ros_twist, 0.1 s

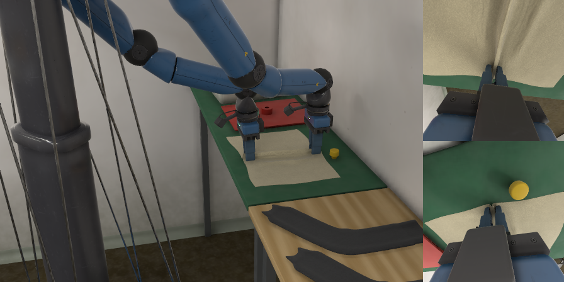R 571 -357 13, 0 0 -100, -74 -67 0, 12. L 430 -202 14, 4 -4 -100, -74 -67 0, 12. Base. Camera -782 -877 744, 75 50 -44, 55 -84 -3

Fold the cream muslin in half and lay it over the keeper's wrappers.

right_twist: {linear: {x: 0.003, y: 0.003, z: 0.000}, angular: {x: 0.00, y: 0.01, z: 0.03}}
right_gripper: {position: 0.006}
left_twist: {linear: {x: 0.000, y: 0.000, z: 0.000}, angular: {x: 0.00, y: 0.00, z: 0.00}}
left_gripper: {position: 0.006}
cmd_vel: {linear: {x: 0.000, y: 0.000}, angular: {z: 0.00}}
